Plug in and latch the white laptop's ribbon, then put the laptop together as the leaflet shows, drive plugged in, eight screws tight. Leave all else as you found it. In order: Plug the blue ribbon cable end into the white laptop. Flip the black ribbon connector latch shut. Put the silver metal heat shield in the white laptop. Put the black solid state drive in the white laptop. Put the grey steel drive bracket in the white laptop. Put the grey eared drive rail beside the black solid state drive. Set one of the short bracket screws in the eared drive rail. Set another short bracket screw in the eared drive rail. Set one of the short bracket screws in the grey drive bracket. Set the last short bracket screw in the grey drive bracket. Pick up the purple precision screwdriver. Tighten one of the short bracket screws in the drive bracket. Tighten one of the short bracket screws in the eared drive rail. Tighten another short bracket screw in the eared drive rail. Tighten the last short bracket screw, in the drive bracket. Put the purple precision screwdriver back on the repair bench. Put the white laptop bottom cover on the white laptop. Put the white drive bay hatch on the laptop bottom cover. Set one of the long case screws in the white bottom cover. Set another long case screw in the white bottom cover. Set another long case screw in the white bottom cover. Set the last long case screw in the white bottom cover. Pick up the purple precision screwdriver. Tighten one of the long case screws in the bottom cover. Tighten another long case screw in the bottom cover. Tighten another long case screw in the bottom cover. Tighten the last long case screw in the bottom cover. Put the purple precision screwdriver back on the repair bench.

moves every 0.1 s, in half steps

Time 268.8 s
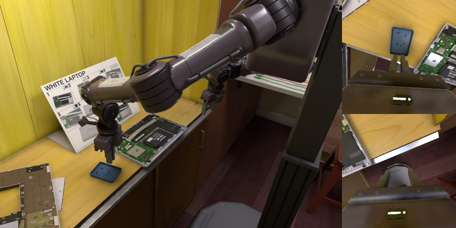C532 R555667522489598513577500564050e648599520 L456667429500600500527500596009e498564378

L477536499500456500500
L475540497500434500500
L481542498500430500500
L489538498500440502500
L498532498500460502500
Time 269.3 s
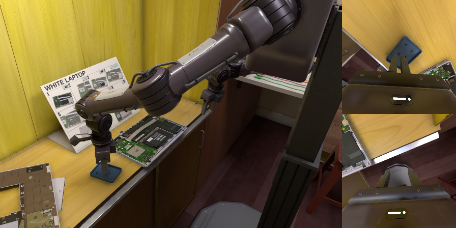C532 R555667522489599513577500564050e648599520 L451677428501600500477500597009e499571386

L500522500500480502500
L502512502500492500500
hold
hold
hold
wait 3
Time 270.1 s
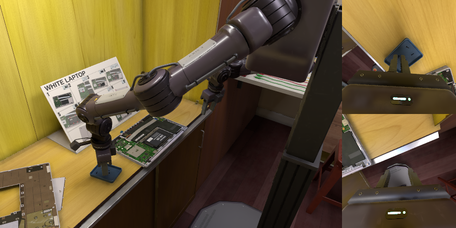C532 R555667522489599513577500564050e649599520 L450681428500600500467500595009e500573388

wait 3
L502504500
L502512500
L502514500
L502510500
L502504500
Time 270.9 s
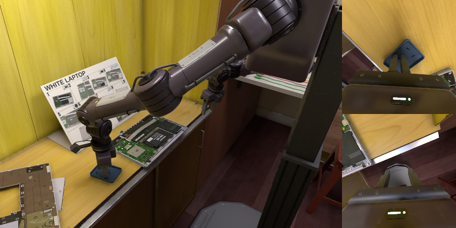C532 R555667522489599513577500564050e648599520 L450684428500600500468500595009e500574390

hold
hold
L504498499500500500497
hold
hold
hold
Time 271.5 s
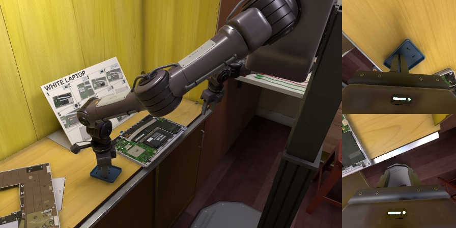C532 R555667522489599513577500564050e649599520 L450684428501600500468500595003e500574390

hold
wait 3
L500492502500510502500
L500486502500522502500
L496486501500538500500
L492492500500550500500
